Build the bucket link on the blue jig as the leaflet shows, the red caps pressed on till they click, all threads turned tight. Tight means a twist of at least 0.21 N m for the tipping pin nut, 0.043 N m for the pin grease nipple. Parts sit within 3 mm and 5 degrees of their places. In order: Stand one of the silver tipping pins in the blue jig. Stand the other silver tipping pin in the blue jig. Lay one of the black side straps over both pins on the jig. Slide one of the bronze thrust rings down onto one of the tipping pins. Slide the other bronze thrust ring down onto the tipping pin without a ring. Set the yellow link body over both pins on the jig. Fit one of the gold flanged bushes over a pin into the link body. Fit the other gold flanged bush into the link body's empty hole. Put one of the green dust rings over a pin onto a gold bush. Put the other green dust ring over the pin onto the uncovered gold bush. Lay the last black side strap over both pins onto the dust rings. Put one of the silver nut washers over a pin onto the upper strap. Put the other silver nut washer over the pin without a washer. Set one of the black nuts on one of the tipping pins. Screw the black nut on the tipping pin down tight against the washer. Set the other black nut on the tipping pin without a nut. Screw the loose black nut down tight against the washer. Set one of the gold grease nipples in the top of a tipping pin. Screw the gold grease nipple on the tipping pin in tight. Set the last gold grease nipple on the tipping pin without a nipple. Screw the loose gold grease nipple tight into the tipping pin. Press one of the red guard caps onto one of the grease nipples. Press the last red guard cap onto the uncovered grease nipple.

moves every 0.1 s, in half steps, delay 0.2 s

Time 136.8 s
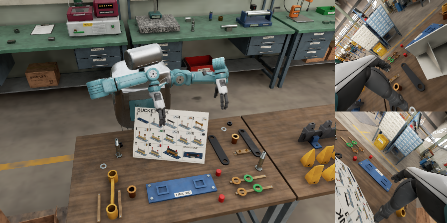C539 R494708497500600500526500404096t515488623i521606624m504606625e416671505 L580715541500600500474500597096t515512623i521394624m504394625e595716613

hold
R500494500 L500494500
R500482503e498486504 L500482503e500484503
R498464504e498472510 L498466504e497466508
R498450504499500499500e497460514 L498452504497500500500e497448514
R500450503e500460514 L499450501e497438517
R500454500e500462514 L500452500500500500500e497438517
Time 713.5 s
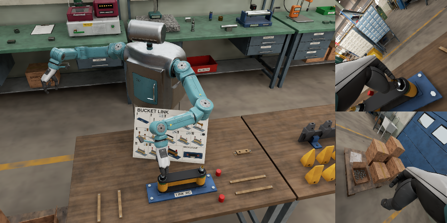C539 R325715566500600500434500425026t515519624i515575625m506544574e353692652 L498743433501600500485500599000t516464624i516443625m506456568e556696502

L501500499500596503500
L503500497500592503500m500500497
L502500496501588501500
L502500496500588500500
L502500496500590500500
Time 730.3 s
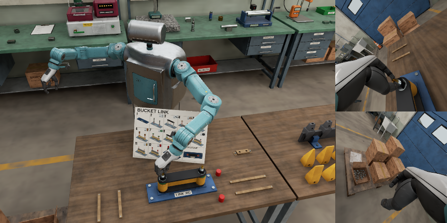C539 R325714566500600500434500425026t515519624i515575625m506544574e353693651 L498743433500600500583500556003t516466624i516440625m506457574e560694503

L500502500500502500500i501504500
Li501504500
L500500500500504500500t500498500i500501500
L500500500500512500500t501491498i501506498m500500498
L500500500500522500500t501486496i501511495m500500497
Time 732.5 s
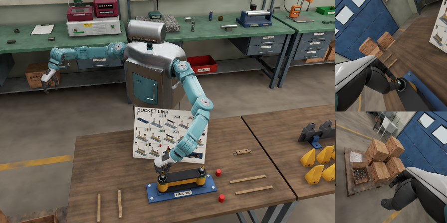C539 R325715566500600500434500425026t515519624i515575625m506544574e353693651 L498743434500600501599500513001t515466624i517445625m506455563e548695499

L500500500
hold
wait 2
L503500497t500488496i501512496
L503500494t500494498i500505498
Lt500501500i501500500
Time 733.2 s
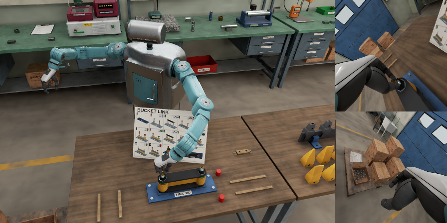C539 R325715566500600500434500425026t515519624i515575625m506544574e353693651 L498743434500600501599500513001t515465624i517444625m506455563e548695499

Li501500500
L503500497500498500500t500502500i500499500
L501500499t500502500i500499499
Lt500504500i500497499
Lt500503500i500497499
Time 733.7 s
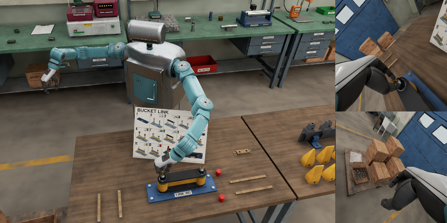C539 R325715566500600500434500425026t515519624i515575625m506544574e353693651 L498743433500600501599500514005t516468624i517441625m506455563e548695499

hold
Li499498500m500500501
Li499498501m500501505
Li499498501m500502507
Lm500500505
L500492500i499499500m500499504
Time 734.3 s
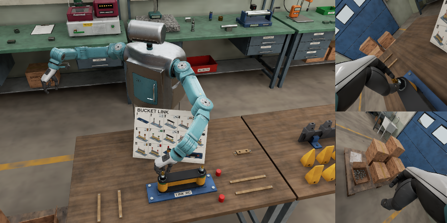C539 R325714566500600500434500425026t515519624i515575625m506544574e353693651 L498743433500600501599500514009t515471624i516437625m506456565e548695499

L500480500m500499503
L500462500
L500448500m500500502
L500448500m500500502
L500458500
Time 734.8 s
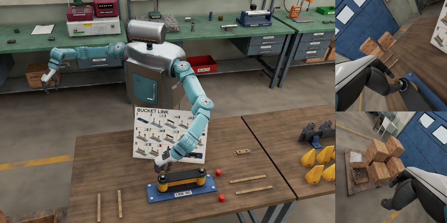C539 R325714566500600500434500425026t515519624i515575625m506544574e353693651 L498737433500600501599500514010t515471624i515435625m507455571e548692499

L500476500
L500490500m500501501
L500498500
hold
hold
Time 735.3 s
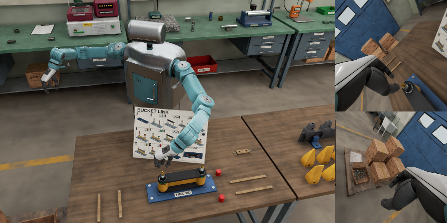C539 R325715566500600500434500425026t515519624i515575625m506544574e353693651 L498730433500600501599500514010t515471624i515435625m507456574e548690498

B497502498
B490507492
B480515485
B470523477
B461529470
B455534465
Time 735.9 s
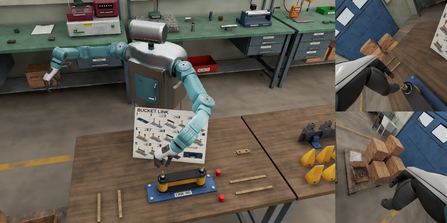C539 R330715574500600500431500427026t515519624i515575625m506544574e363693660 L499730435500600501599499511010t515471624i515435625m507457574e552690499

B452537463
B451538462
B452537463
B456533466
B463528471
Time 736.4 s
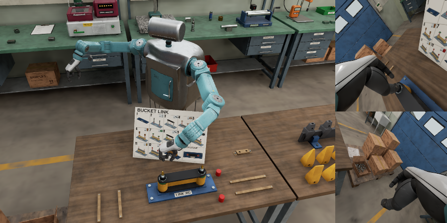C539 R356714605500600500422500437026t515519624i515575625m506544574e402693687 L505730445500600501600500497010t515471624i515435625m507457574e566690500

B471522477
B480515484
B490507492
hold
hold
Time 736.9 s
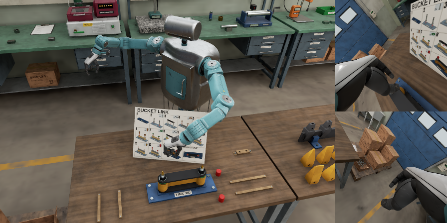C539 R376714623500600500417500445026t515519624i515575625m506544574e425693699 L510730450500600501599500488010t515471624i515435625m507457574e574690500

hold
hold
hold
hold
L507506490500494500500t500502500i500499500
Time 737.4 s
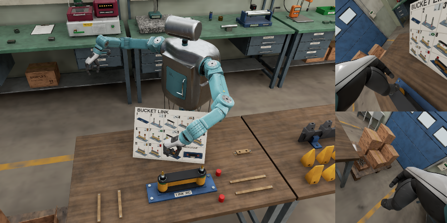C539 R376714623500600500417500445026t515519624i515575625m506544574e424693698 L509730450500600501599500488010t515471624i515435625m507457574e574690500

L519512479500486500500t500508500i500493500
L535520464500478500500t500512500i500489500
L545528451500470500500
L554532446500464500500
L559534446500460500500
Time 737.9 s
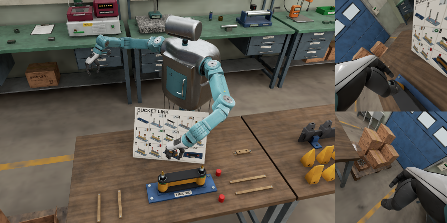C539 R376714623500600500417500445026t515519624i515575625m506544574e424693698 L514733445500600501600500500022t515479624i515427625m507457574e576691500

L562536449499460499500
L563536453497460500500
L565536458497460500500
L569536462500460500500
L569536465500462500500
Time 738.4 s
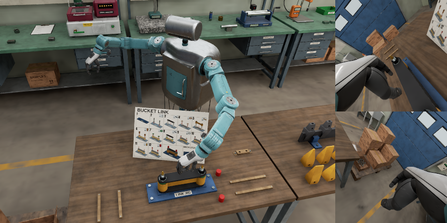C539 R376715623500600500417500445026t515519624i515575625m506544574e424693698 L530742431500600501594500535028t515483624i515424625m507457574e583694502

L570536469500462500500
L573534475499460499500
L574534479499460499500
L577536482497460500500e544498511
L577536485499460501500
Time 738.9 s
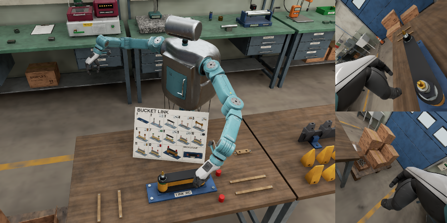C539 R376715623500600500417500445026t515519624i515575625m506544574e424693699 L548751423500600501575499566028t515483624i515424625m507457574e592696504

L578534489500462500500
L577534493500462500500
L569530497499466499500
L558526500499472499500
L542518501500482500500
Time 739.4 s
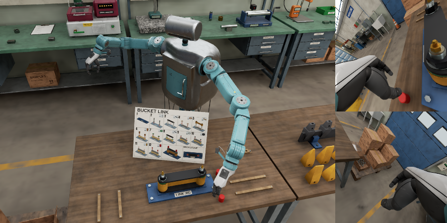C539 R376715623500600500417500445026t515519624i515575625m506544574e424693699 L568760420500600500548500588028t515483624i515424625m507457574e601696507

L528512501500488500500
L514504500
L504502502
hold
hold
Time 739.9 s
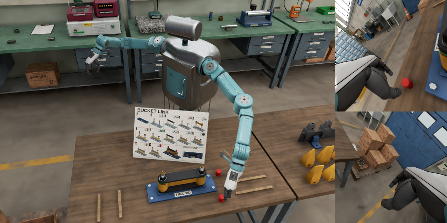C539 R376714623500600500417500445026t515519624i515575625m506544574e424693698 L576764420500600500536500593028t515483624i515424625m507457574e604695508

hold
L489512505
L480526511500498500500
L480544511
L487550507
L493544504
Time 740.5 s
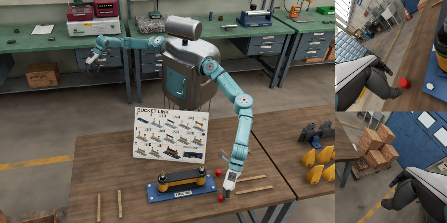C539 R376714623500600500417500445026t515519624i515575625m506544574e424693698 L574767421500600500535500593028t515483624i515424625m507457574e603697508

L499530501
hold
L500504500
hold
Lt500495500i500505500
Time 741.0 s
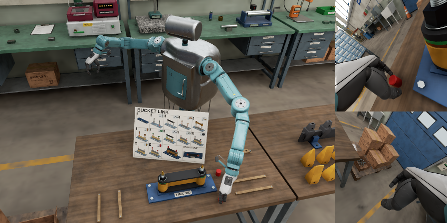C539 R376714623500600500417500445026t515519624i515575625m506544574e424693698 L573776422500600500535500594028t515483624i515424625m507457574e600701508

hold
Lt500495500i500505500
Lt500496500i500505500
Li500505500
Lt500497500i500505500
Lt500497500i500505500
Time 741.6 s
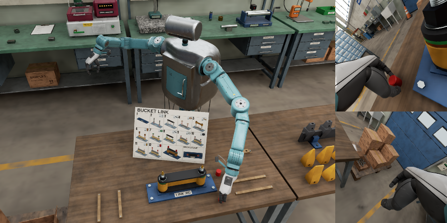C539 R376714623500600500417500445026t515519624i515575625m506544574e424693698 L573776422500600500535500594018t516477624i515431625m507457574e600701508

Lt500497500i500505500
Lt500501500i500501500
Lt500493499i501508498m500500499
Lt501485496i502515495m500500497
Lt501479494i503520493
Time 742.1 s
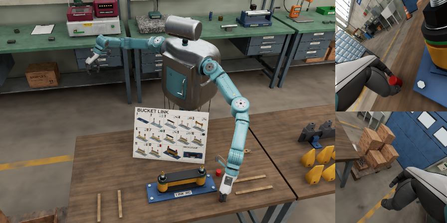C539 R376714623500600500417500445026t515519624i515575625m506544574e424693698 L573776422500600500535500594014t516476624i515435626m507457574e600701508

Li503518493m500500497
Lt502479494i503520493m500500497
Lm500500497
Li503519493m500500497
Lm500500497
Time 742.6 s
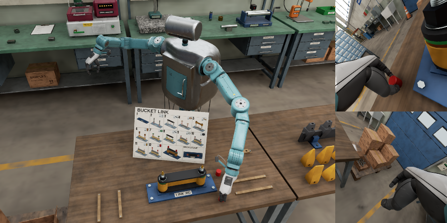C539 R376714623500600500417500445026t515519624i515575625m506544574e424693698 L573776422500600500535500594012t515473624i515437625m507456568e600701508

L500498500
L500486500m500500497
L500470500
L500452500
L496438498t503479494m500499498
L478436491500504500500
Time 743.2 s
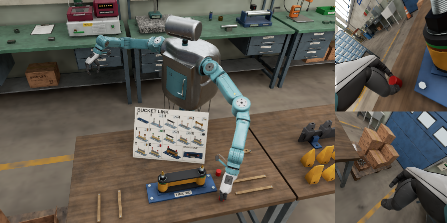C539 R376714623500600500417500445026t515519624i515575625m506544574e424693698 L573772422500600500535500594012t515473624i515437625m507456564e603698509

L452440482500508500500
L430452473501512499500
L413458467503514500500
L407462467500516500500
L404460470499516501500
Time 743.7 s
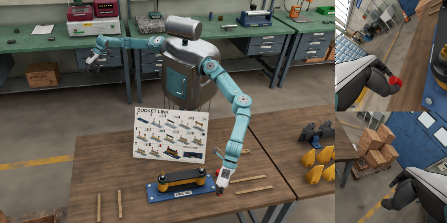C539 R376714623500600500417500445026t515519624i515575625m506544574e424693698 L562757418500600500541500591012t515473624i515437625m507455563e594696505

L404460478500516500500
L401460489500518500500
L404458504499518499500
L405458516499516499500
L409460529499516499500e493486498
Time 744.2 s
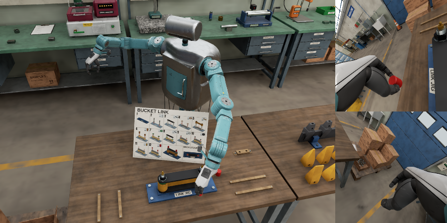C539 R376715623500600500417500445026t515519624i515575625m506544574e424693698 L536746413499600501555500584012t515473624i515437625m507455563e568692500

L410460539500516500500
L417464546501516501500
L423464546501514501500t504479494
L434470541500512500500
L446476533500510500500
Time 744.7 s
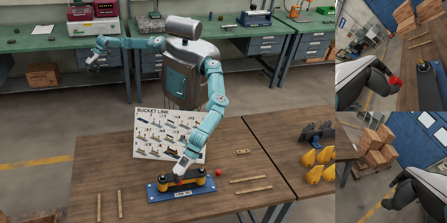C539 R376715623500600500417500445026t515519624i515575625m506544574e424692699 L513736422500600500566500575012t515473624i515437625m507455563e567689500

L461484523501508501500
L476488515
L489494508
L497498503500502500500
L500500500
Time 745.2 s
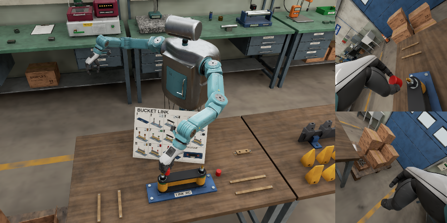C539 R376715623500600500417500445026t515519624i515575625m506544574e424692699 L502731429500600500571500570012t516473624i515437625m507455563e566688500

hold
hold
hold
L489504508
L478512518
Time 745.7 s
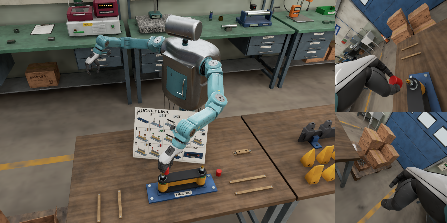C539 R376714623500600500417500445026t515519624i515575625m506544574e424692699 L502731429500600500572500570012t516473624i515437625m507455563e565688500

L478526518501500499500
L487536512
L493536507
L499528501
L500522500
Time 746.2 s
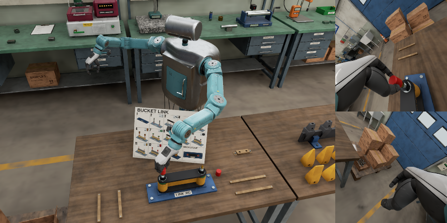C539 R376715623500600500417500445026t515519624i515575625m506544574e424692699 L498737433501600501572499570012t516473624i515437625m507455563e565691501

L500516500
L500510500
Lt502485496i502512496
Lt502491498i501507498
hold
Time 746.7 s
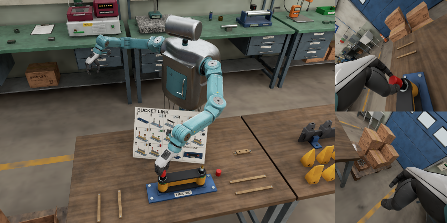C539 R376714623500600500417500445026t515519624i515575625m506544574e424692699 L498741433501600501572499570012t516473624i515437625m507455563e565693501

hold
hold
hold
L499500499
hold
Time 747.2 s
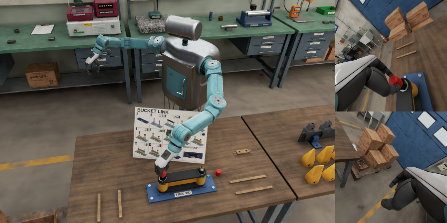C539 R376714623500600500417500445026t515519624i515575625m506544574e424692699 L498741433501600501572499570013t516474624i515436625m507455563e565693501

hold
L497502500t501488497i502510497
L497506500t501484496i502514496
L499510499t501482495i502516495
L499512499t502480494i503518494
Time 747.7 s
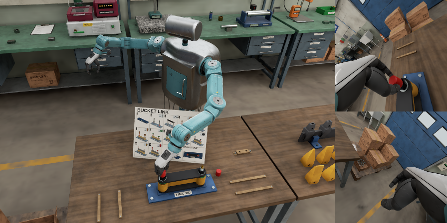C539 R376714623500600500417500445026t515519624i515575625m506544574e424692699 L498741433501600501572499570013t516474624i515437625m507455563e564693501

L499514499t502477492i503519493
L499516499t502476492i503520493
hold
hold
hold
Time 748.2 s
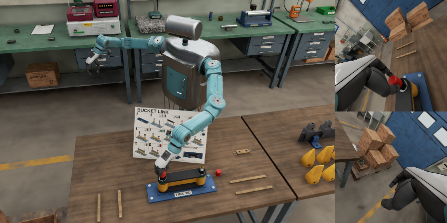C539 R376714623500600500417500445026t515519624i515575625m506544574e424692699 L498742433500600501572499570012t516474624i515438625m507455563e564694501

L499508499
L499502499
L499496499
L499492499
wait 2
L500500500500500500500
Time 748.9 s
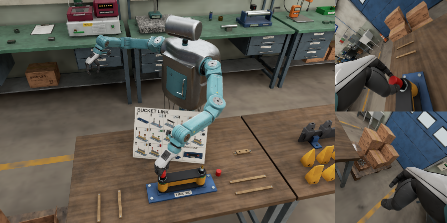C539 R376714623500600500417500445026t515519624i515575625m506544574e424692699 L498742433501600501572498570012t516474624i515438625m507455563e564693501

hold
hold
hold
L500500500
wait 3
Lt502477493i503519493
Lt501489497i502509497
Lt500501500i500499500
hold
Lt500501500i500499500
Lt500501500i500498500
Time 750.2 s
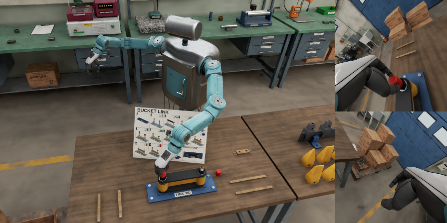C539 R376714623500600500417500445026t515519624i515575625m506544574e424692699 L498742433501600501572499570014t516475624i515437625m507455563e564693501

Lt500503500i500497500
Lt500508500i500490500m500501505
Lt500506500m500501506
Lt500502500m499500507
Lt499499500m499500506
L499492499m499500505
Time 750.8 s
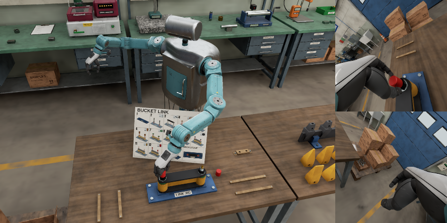C539 R376714623500600500417500445026t515519624i515575625m506544574e424692699 L498742433501600501572498570026t516482624i515426625m507456568e564693501

L497478500m500500504
L497456500
L500438500t500501500i500499500
L513440510501506501500t500502500i500498500
L532460528500514500500
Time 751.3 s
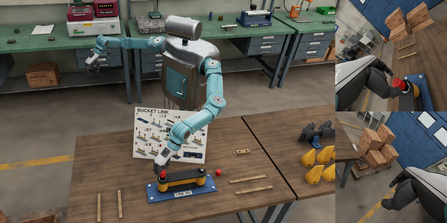C539 R376714623500600500417500445026t515519624i515575625m506544574e424692699 L498733433501600501572499570025t515481624i515425625m506456574e564690501

L551492545500524500500t500501500
L565522557500530500500
L572540564501534501500
L574544565501534501500
L578546561501534501500
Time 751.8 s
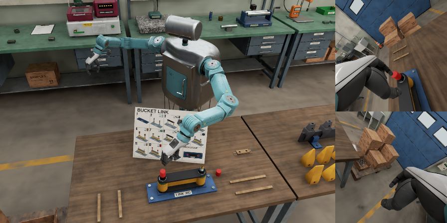C539 R376715623500600500417500445026t515519624i515575625m506544574e424692699 L511732444501600500585499553028t515483624i515424625m506456574e586692502

L581548556501536501500
L561536538500528500500
L529518516
L507506504503504500500
hold
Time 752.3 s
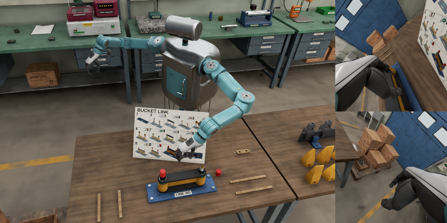C539 R376714623500600500417500445026t515519624i515575625m506544574e424692699 L527742455500600499595500531028t515483624i515424625m506456574e604690508

hold
hold
hold
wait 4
Le499512501
Le497524503
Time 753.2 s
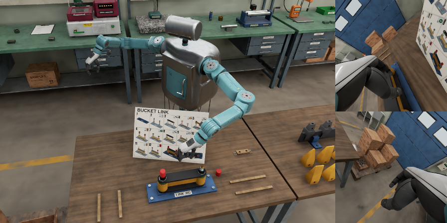C539 R376714623500600500417500445026t515519624i515575625m506544574e424692699 L527742455500600501595500530028t515483624i515424625m506456574e604690508

L501502501e497526503
Le497526503
Le494528503
Le491534505
Le489538505
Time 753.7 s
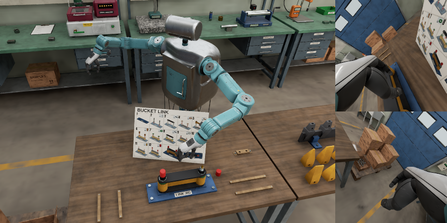C539 R376715623500600500417500445026t515519624i515575625m506544574e424693698 L527742456500600501595500530028t515483624i515424625m506456574e603697508

Le486540505
Le481544507
Le479542507
hold
hold
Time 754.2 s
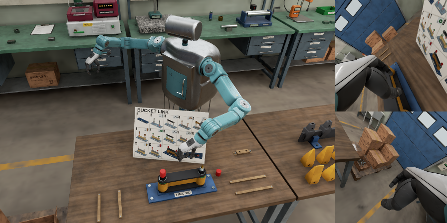C539 R376714623500600500417500445026t515519624i515575625m506544574e424692699 L527742456500600501595500530028t515483624i515423625m506456574e599708510

L500500500
hold
hold
L539520512500514500500
L577540523499528499500
L596546522499536499500
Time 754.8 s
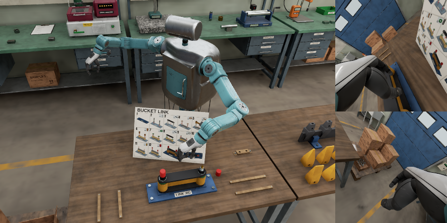C539 R375715623500600500417500445026t515519624i515575625m506544574e424692699 L530743456500600501596500527028t515483624i515423625m506456574e601708511

L596546513500536500500
L595546504500536500500
L596544496500534500500
L594542494501532499500
L585540493501530499500
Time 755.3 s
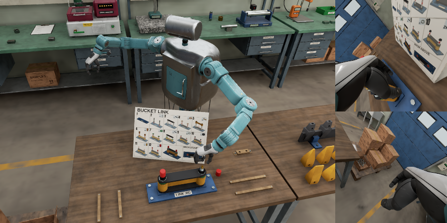C539 R376715623500600500417500445026t515519624i515575625m506544574e424692699 L555755459500600499600500496028t515483624i515423625m506456574e612707517

L569532494501526499500
L555526494500520497500
L540518495499514499500
L526512498499510499500
L511506500
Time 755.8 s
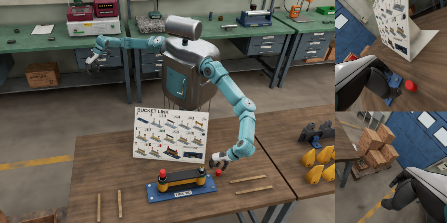C539 R376714623500600500417500445026t515519624i515575625m506544574e424692699 L572763457500600500597500475028t515483624i515423625m506456574e609708516

L504502502
hold
hold
hold
L501506504500496500500
L504516513500494500500
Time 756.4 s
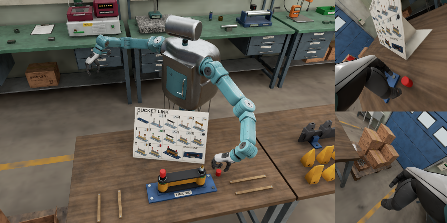C539 R376714623500600500417500445026t515519624i515575625m506544574e424692699 L574764457500600499596500473028t515483624i515423625m506456574e609708515

L507526519501490501500
L507536521503488500500
L505540514
L501538507500496500500
L500528500
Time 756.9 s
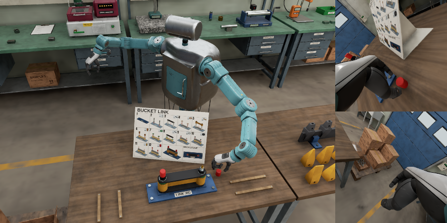C539 R376714623500600500417500445026t515519624i515575625m506544574e424692699 L575770461500600501598500480028t515483624i515423625m506456574e613710520

L500520500
hold
L500504500
hold
Lt500495500i500505500
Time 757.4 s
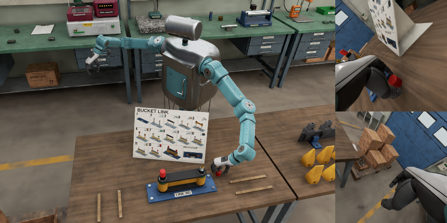C539 R376714623500600500417500445026t515519624i515575625m506544574e424692699 L575776461500600500598500481028t515483624i515423625m506456574e612713520

hold
Lt500495500
Lt500496500i500504500
Lt500496500i500504500
Lt500496500i500504500
